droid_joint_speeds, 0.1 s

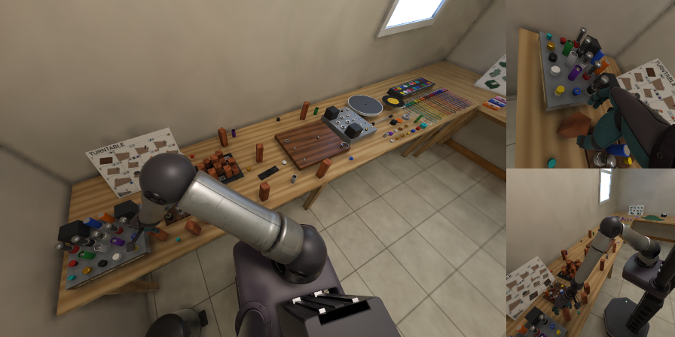R joints -58 59 6 88 40 -5 -43, 328 545 148, 0 0 -100, 47 88 0, 65, tips 15 7 124, 24 87 125, 6 87 125, -10 40 67, -21 39 60. Torso joints 850. Base. Camera 12 141 925, 56 -13 -82, -23 -97 0

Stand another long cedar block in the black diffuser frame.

[0.14, 0.25, 0.18, -0.11, -0.15, -0.16, -0.02, 0.41, 0.000, 0.000, 0.000, 0.000, -0.011, 0.000, 0.000, -0.010, 0.000, 0.000, 0.000, 0.000, 0.000, 0.000, 0.000, 0.000, 0.000, 0.000, 0.00]
